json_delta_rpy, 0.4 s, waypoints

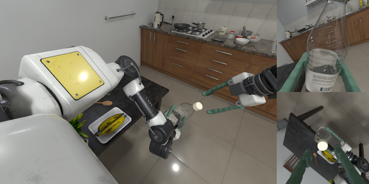R 622 72 377, 8 53 -85, -63 -63 -46, 62. L 642 183 197, 98 16 -14, 7 -85 -52, 73. Head 42 41. Camera 165 56 737, 56 51 -66, 67 -74 0

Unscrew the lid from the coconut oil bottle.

{"right": {"position": {"x": 6.4, "y": 24.2, "z": -36.9}, "rotation": {"roll": 0.0, "pitch": 0.0, "yaw": -0.1}, "grip": 0.47}, "left": {"position": {"x": 0.0, "y": 0.4, "z": 0.1}, "rotation": {"roll": 0.2, "pitch": 0.0, "yaw": 0.1}, "grip": 0.53}}
